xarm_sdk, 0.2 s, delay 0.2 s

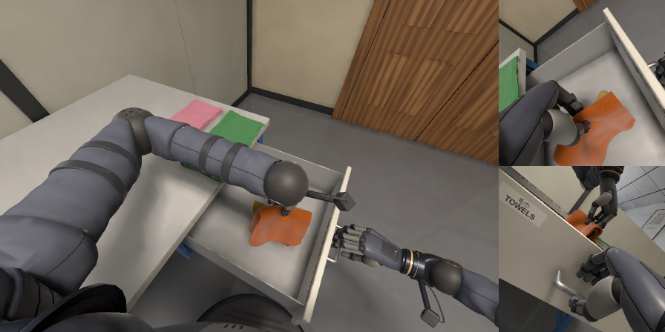R 362 -198 692, 19 61 -77, 22 73 64, 34, tips 15 23 124, 21 71 126, 4 72 125, -12 72 122, -27 74 109. L 388 -23 803, -17 2 -99, -98 9 17, 4, tips 15 -41 123, 18 -61 126, 4 -59 126, -13 -53 122, -28 -54 109. Base. Head 12 50. Camera 126 16 1279, 63 13 -77, 21 -98 0
right.set_servo_cartesian([361.8, -197.6, 691.6, 140.1, 0.0, 163.1])
right.set_gripper_position(297)
right.move_thumb(14.9, 22.8, 123.9)
right.move_index(20.8, 71.3, 125.5)
right.move_middle(3.9, 71.5, 125.2)
right.move_ring(-12.4, 71.6, 121.6)
right.move_little(-27.1, 74.0, 109.0)
left.set_servo_cartesian([388.3, -22.8, 803.5, 170.1, 0.0, -95.3])
left.set_gripper_position(35)
left.move_thumb(15.3, -41.1, 122.7)
left.move_index(18.2, -60.7, 126.0)
left.move_middle(3.8, -59.4, 126.0)
left.move_ring(-12.6, -53.5, 122.2)
left.move_little(-27.8, -54.4, 109.4)
base.move(0.0, 0.0, 0.0)
head.move(12.0, 49.9)

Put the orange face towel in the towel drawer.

right.set_servo_cartesian([361.9, -197.9, 698.7, 140.1, -0.1, 163.1])
right.set_gripper_position(302)
right.move_thumb(15.1, 23.3, 123.9)
right.move_index(20.8, 71.5, 125.5)
right.move_middle(3.9, 71.1, 125.4)
right.move_ring(-12.4, 71.8, 121.5)
right.move_little(-28.0, 74.0, 109.0)
left.set_servo_cartesian([388.2, -22.4, 804.5, 170.1, 0.0, -95.3])
left.set_gripper_position(0)
left.move_thumb(19.1, -67.4, 108.8)
left.move_index(20.0, -40.7, 118.0)
left.move_middle(4.5, -48.5, 120.9)
left.move_ring(-13.0, -52.2, 121.9)
left.move_little(-27.8, -54.8, 109.4)
base.move(0.2, 0.0, 0.0)
